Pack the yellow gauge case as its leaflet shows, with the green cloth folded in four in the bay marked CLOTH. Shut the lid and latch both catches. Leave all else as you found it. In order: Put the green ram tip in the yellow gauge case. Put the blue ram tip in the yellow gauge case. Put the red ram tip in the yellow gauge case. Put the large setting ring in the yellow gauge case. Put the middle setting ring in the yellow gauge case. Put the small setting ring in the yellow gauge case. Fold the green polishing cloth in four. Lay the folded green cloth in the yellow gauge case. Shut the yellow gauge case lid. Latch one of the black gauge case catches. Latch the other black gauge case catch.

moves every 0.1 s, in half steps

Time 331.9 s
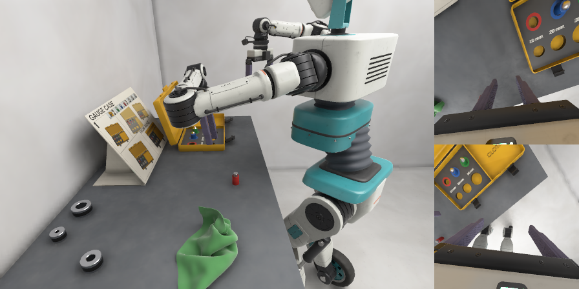C526 R546567537500600500574500567128e615510564 L494603465519598492530501595053e478546396

L560500382492518483500
L560500382494518483500
L560500382495520485500
L554508394495518487500
L542520415495514487500
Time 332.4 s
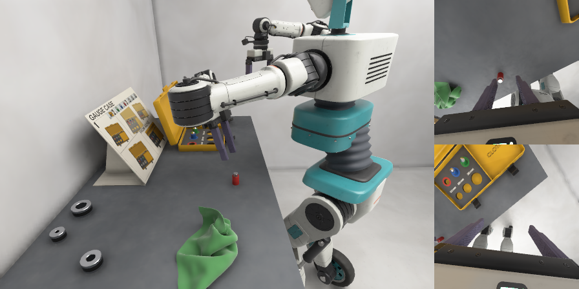C526 R546567537500600500574500567128e615510564 L509603434529594484546501589053e488535370

L528528442496510491500
L514526472
L503516493
L500508500
L500502500
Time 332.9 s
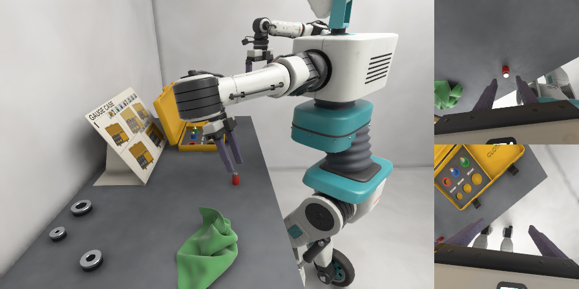C526 R546567537500600500574500567128e615510564 L513609427532593481550500586053e491531366

hold
hold
hold
L498532500
L498560500
L498554500
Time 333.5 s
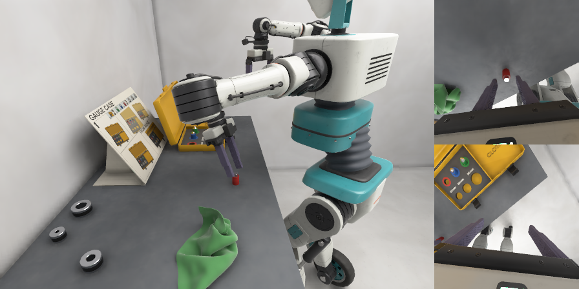C526 R546567537500600500574500567128e615510564 L513615426532593481550500586053e491533367

L498532500
L500514500
L500504500
hold
L500500500500498500460
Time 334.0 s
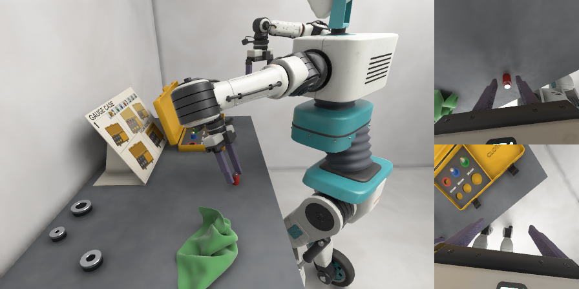C526 R546567537500600500574500567128e615510564 L513620427532593481550500586053e490535367

L500500500500498500460
L500500500500500500460
hold
L500500500500500500460
L500500500500500500476
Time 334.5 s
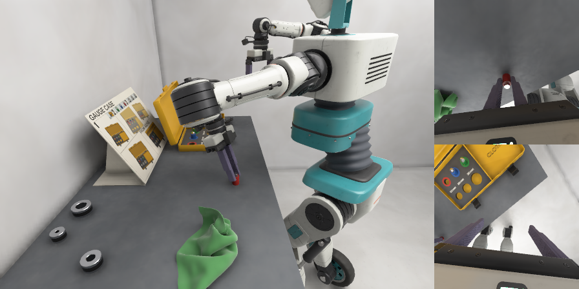C526 R546567537500600500574500567128e615510564 L513620427532593481550500587024e490535367

hold
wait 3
L500462500
L498422502
L491408516500508500500
L479416535500518498500
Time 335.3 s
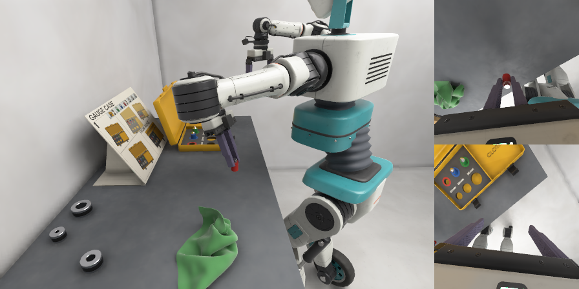C526 R546567537500600500574500567128e615510564 L511604429531593480553500585024e491532367

L462446560500530498500
L450478579500542498500
L447496592500548500500e451554630
L444500597500548502500e461522628
L442500597500548502500e470494622
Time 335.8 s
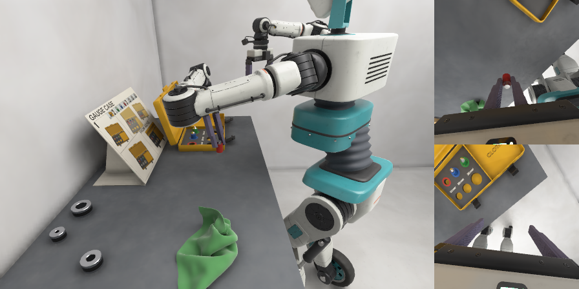C526 R546567537500600500574500567128e615509564 L499599449524592470580499561024e478545395

L440500597500548502500e478478613
L438500598502548502500e486460614
L440500599502548502500e495450608
L440500597503550503500e505446603
L438500600503550503500e513446606
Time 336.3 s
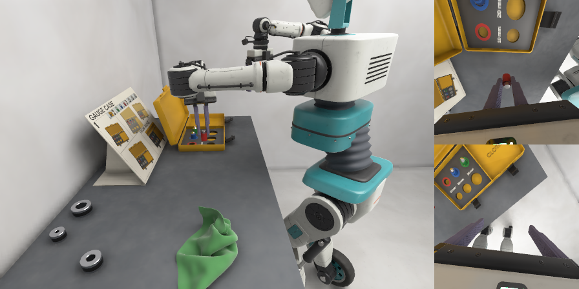C526 R546567537500600500574500567128e615509564 L481599478506592462599499514024e476534425

L436500600502548502500e525456601
L438500598502548502500
L444508588503546503500
L453522576501540504500
L470542548501524504500
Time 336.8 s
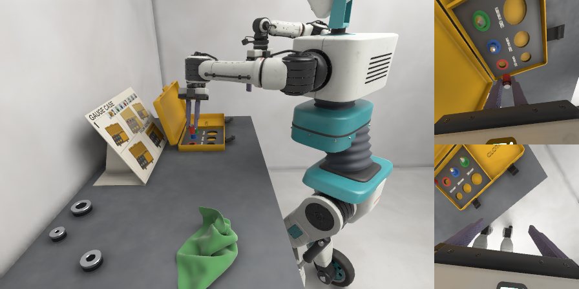C526 R546567537500600500574500567128e615510564 L467602501492593463597499476024e484530451

L486558520
L495550505
L498532500
L500518500
L500510500
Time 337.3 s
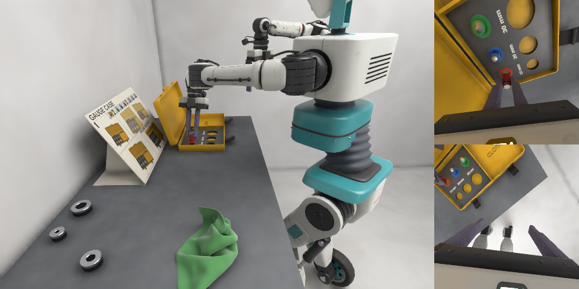C526 R546567537500600500574500567128e615510564 L466612502490593464597500474024e486536454

hold
hold
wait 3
L498512500
L498522500
L498526500
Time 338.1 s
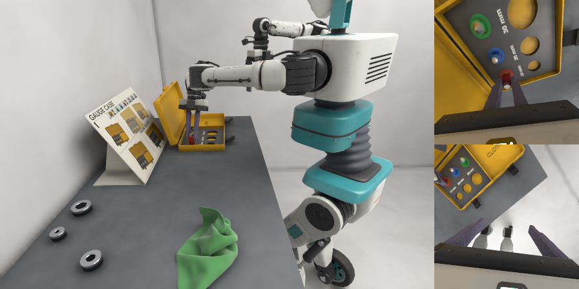C526 R546567537500600500574500567128e615510564 L466615502490593464597500474024e486538454

L500522500
L500514500
L500508500
hold
hold
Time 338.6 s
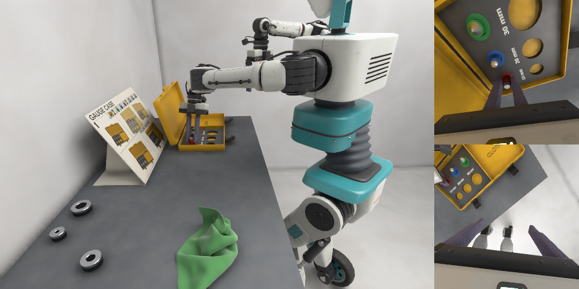C526 R546567537500600500574500567128e615510564 L466619502490593464597500474024e487540455

hold
L500500500500500500512
hold
hold
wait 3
L500478498e495482497
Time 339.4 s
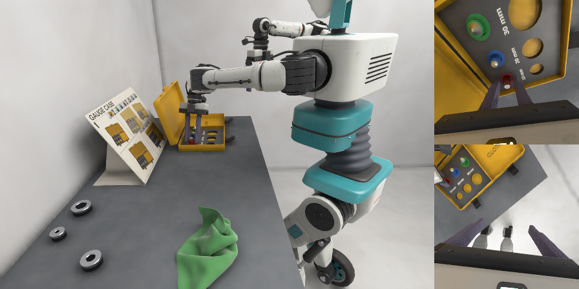C526 R546567537500600500574500567128e615510564 L466618502490593464597500474036e487540455

L502442498e490464492
L507422478502492502540e475454463
L518432443505480503540
L525456410508468506527
L534482388508460508500
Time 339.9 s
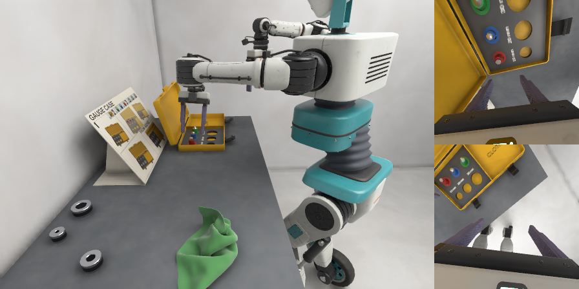C526 R546567537500600500574500567128e615509564 L470602488491594467599506491076e479530439

L538496379510458508500
L540502374510456508500e482498363
L540502374508454508500e494498364
L538502375508454508500e508502363
L528502377510454508500e524504361
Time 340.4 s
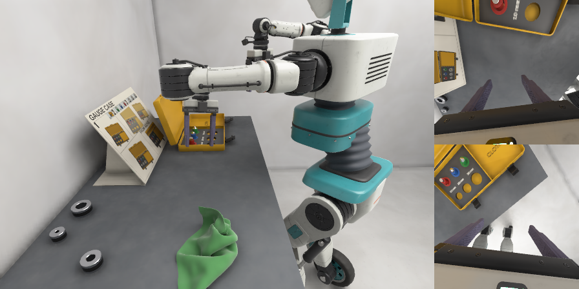C526 R546567537500600500574500567128e615510564 L480603454494597475593515533084e476530401

L513502384510454508500e537502365
L492502393510454510500e550500374
L470502402508454510500
L449502411510454508500
L429500422510454510500
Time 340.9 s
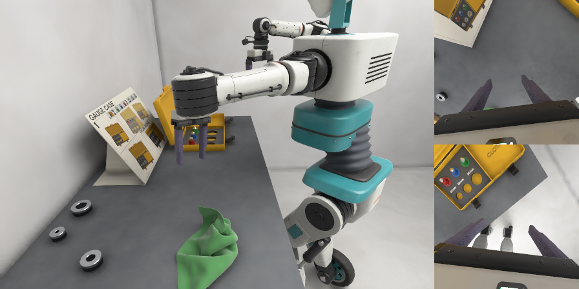C526 R546567537500600500574500567128e615509564 L473603427494598483568516571084e490530367

L407500433509456512500
L391500442508456510500
L382500449510456510500
L378500451511458512500
L377500452509458512500
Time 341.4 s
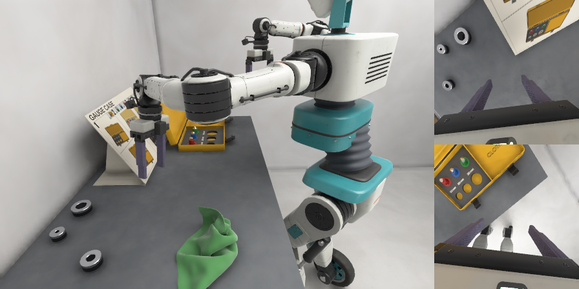C526 R546567537500600500574500567128e615509564 L442603411491599490532513594084e496530360

L377500454509458512500
L377500454511458514500
L375500454511458514500
L377500454509458512500
L382504457509458512500
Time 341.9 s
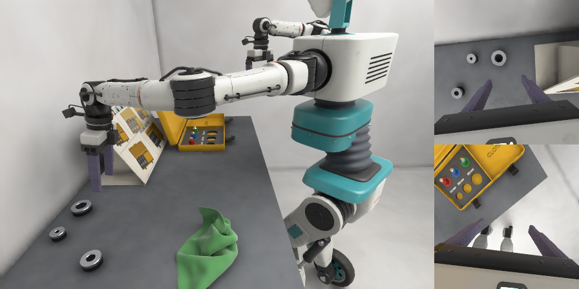C526 R546567537500600500574500567128e615509564 L409603397485599494490504599084e489530369

Re500502500 L398514463507464513500e463502562
L429534477504476509500
L457540489502488508500
L481536496
L494522501
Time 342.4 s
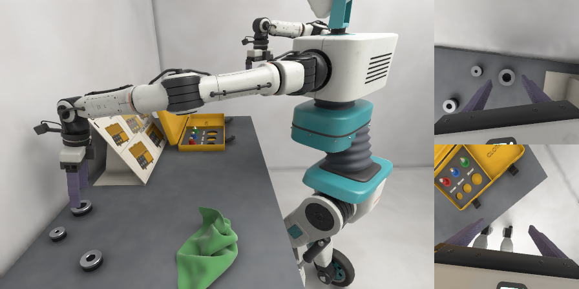C526 R546567537500600500574500567128e615510564 L395611392480598495474500597084e482533381

hold
L500502502500500500500
hold
hold
hold
L496526501
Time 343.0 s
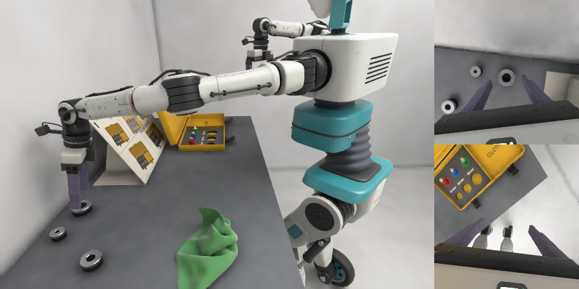C526 R546567537500600500574500567128e615510564 L395612392480598495474500597084e482533381

L494548499
L494542499
L498524498
L500510498
hold
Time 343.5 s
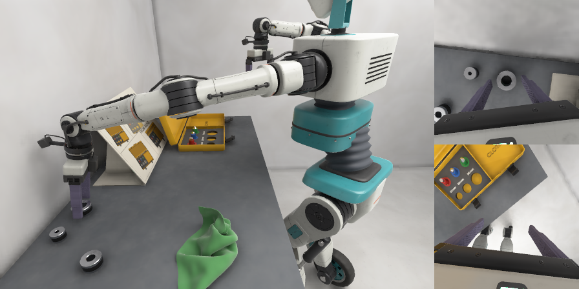C526 R546567537500600500574500567128e615510564 L394620392480598495474500597084e480536385

hold
L500500500500500500460
L500500500500500500460
L500500500500500500460
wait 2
L500500500500500500460
L500502500500500500490
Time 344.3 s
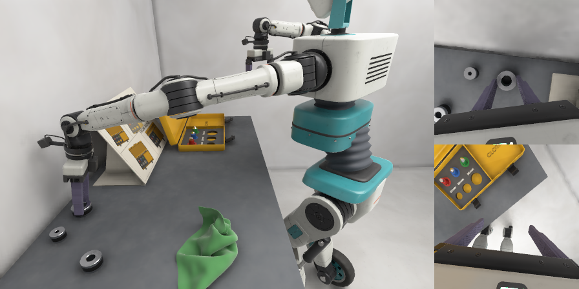C526 R546567537500600500574500567128e615510564 L394620392480598495474500597056e480536385

L500502500500500500490
L500500500500500500490
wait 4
L500462500
L505424503
L525404511
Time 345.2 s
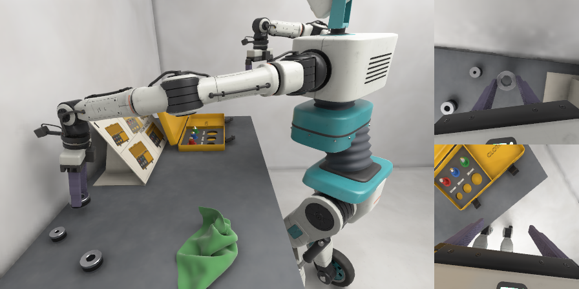C526 R546567537500600500574500567128e615510564 L395610392480598495474500597056e481534382

L550408524
L575442534
L594478543
L602498555
L605500567
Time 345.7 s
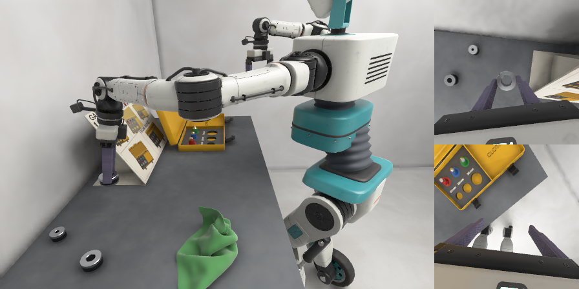C526 R546567537500600500574500567128e615510564 L418600404479598494474500597056e492530364

L600498580
L592500592
L580500603
L572500611
L565500615
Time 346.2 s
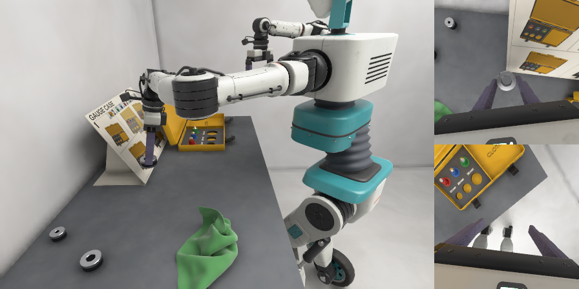C526 R546567537500600500574500567128e615510564 L441600431479598494474500597056e490530367

Re500500500 L559498618e454492570
L555498619
L553496617
L556500614
L555498617
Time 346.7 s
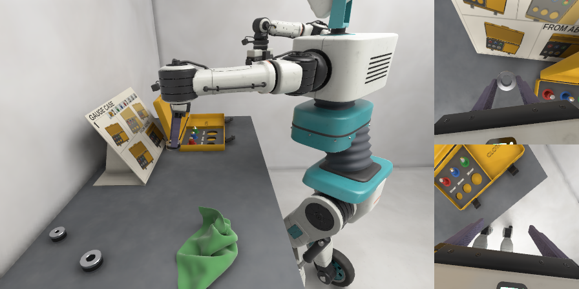C526 R546567537500600500574500567128e615510564 L455600463480598494474500597056e478529390

L553498617e477490610
L552498615
L552496615
L555498617
L555498617
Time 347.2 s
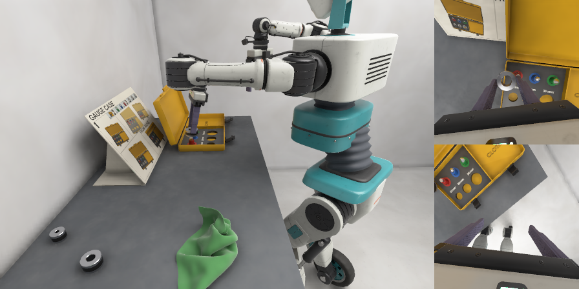C526 R546567537500600500574500567128e615510564 L470600496480598494474501597056e475528422

L555496617e524500616
L552498615e536496613
L551498618e545500611
L550504612e557504608
L548510606
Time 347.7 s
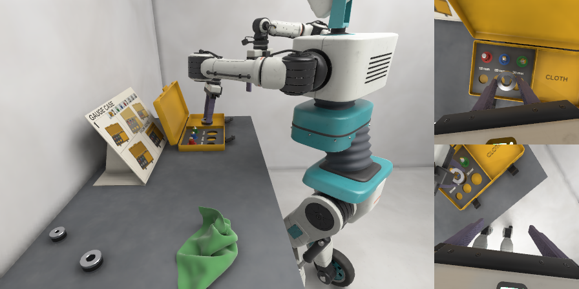C526 R546567537500600500574500567128e615510564 L484601528480598494474501597056e486529454

L533528575
L514548534
L499552506
L496536499
L498518500
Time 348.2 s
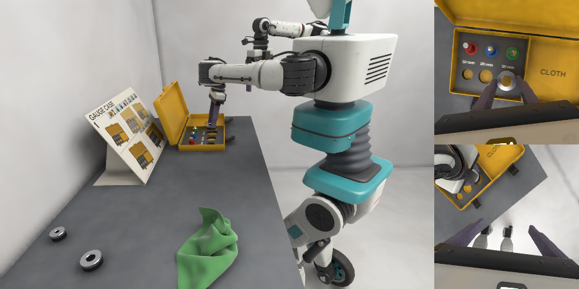C526 R546567537500600500574500567128e615510564 L488612535480598495474500597056e493535464

L500508500
L500502500
hold
hold
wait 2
L500510498
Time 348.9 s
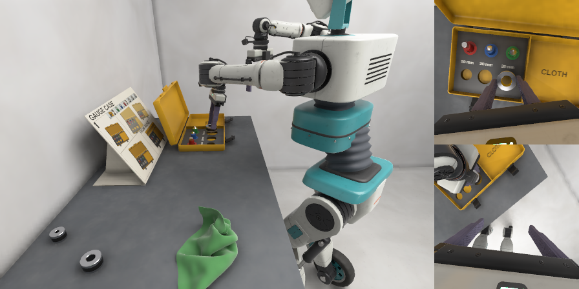C526 R546567537500600500574500567128e615510564 L488613535480598495474500597056e494536464

L501522496
L502524498
L502520500
L502514500
L500506500
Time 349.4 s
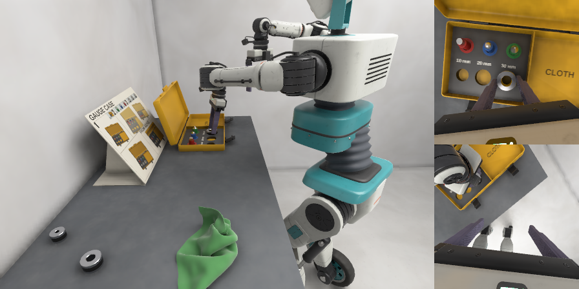C526 R546567537500600500574500567128e615510564 L488619534480598495474500597056e494539464

hold
hold
L500500500500500500511
hold
hold
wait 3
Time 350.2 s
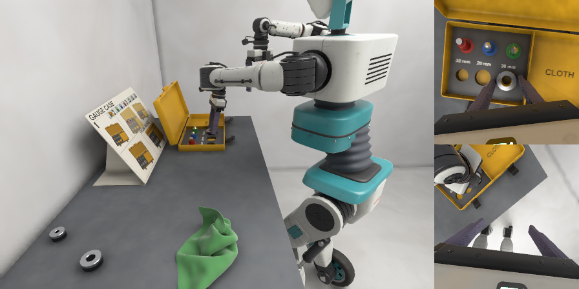C526 R546567537500600500574500567128e615510564 L488619535480598495474500597067e494540464

L500494498
L500462498e496476499
L498430492500500500508e488458490
L487424460500496500500e464456459
L475440424502494498500e442464425
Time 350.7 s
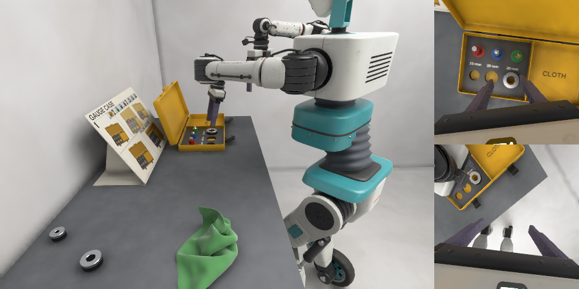C526 R546567537500600500574500567128e615509565 L486606528480598495473499596075e490532460

L465466397501492496500
L459486382501490496500
L460500378499490496500
L460504378499490494500
L460504376501490494500e474498377
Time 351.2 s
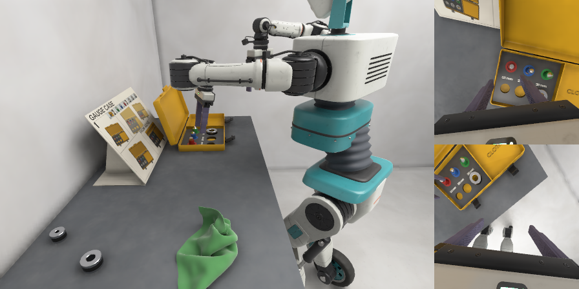C526 R546567537500600500574500567128e615510564 L475603497484599496465498594075e476530429

L458502376501490496500e486496374
L458500376499490496500e497500378
L460502378499490496500e508502379
L460502378499490496500e519502381
L458502378499490496500e530502385
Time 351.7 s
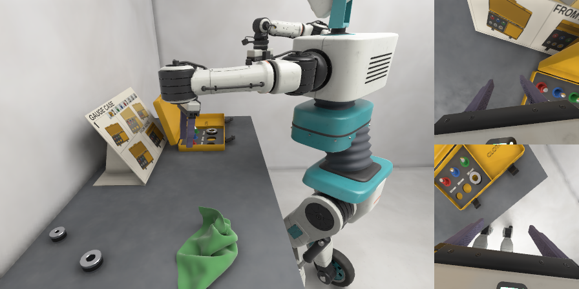C526 R546567537500600500574500567128e615510564 L464603463487599496456498590075e477530394

L459500380501490496500e539502391
L461500380501490496500e547502399
L461500380499490496500
L459500380499490496500
L459500380501490496500
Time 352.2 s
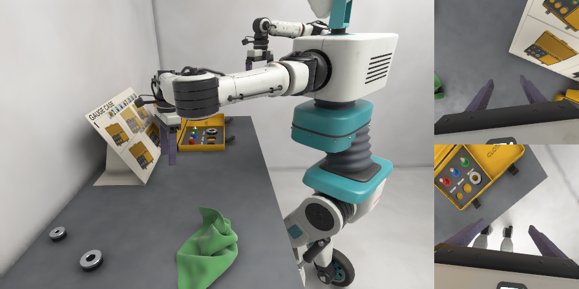C526 R546567537500600500574500567128e615510564 L453603429491600497448498585075e491530366

L459502380502490498500
L459502380500490498500
Re500500500 L459500380499490496500e544506459
L459500380501490496500e540508467
L459500380502490498500e531504475
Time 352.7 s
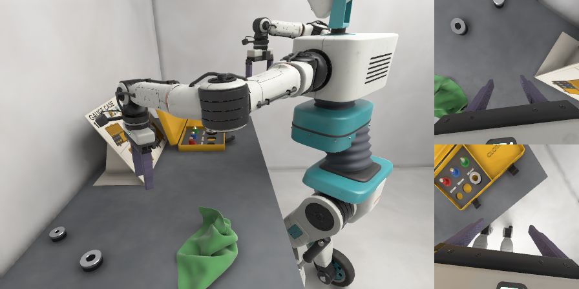C526 R546567537500600500574500567128e615510564 L442603396495600498440499580075e504531353

L459500380500490498500e523502483
L459500380500490498500
L459500380500490498500
L459500380502490498500
L459502380500490498500
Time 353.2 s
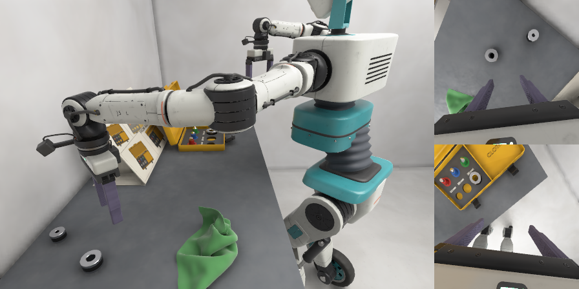C526 R546567537500600500574500567128e615510564 L431603362499600500433499574075e507531351

L461508388500492498500
L469528415500494498500
L478544446498496498500
L488540472
L494526491
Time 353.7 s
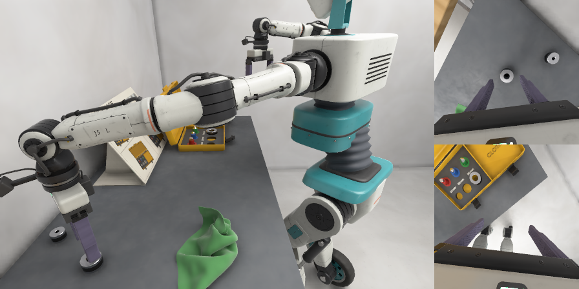C526 R546567537500600500574500567128e615510564 L426611345501600500430500571075e498531358

L498512498498498502500
hold
hold
hold
hold
L498526500
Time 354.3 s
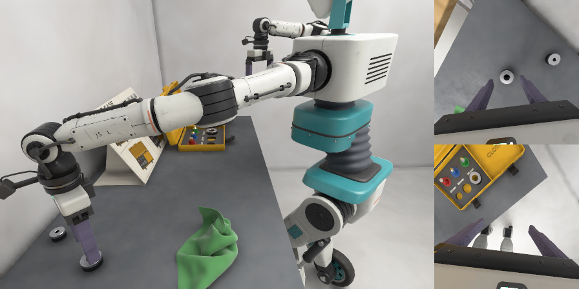C526 R546567537500600500574500567128e615510564 L425612345500600500429500571075e498531358

L498550500500502500500
L498544500
L500526500
hold
L500502500
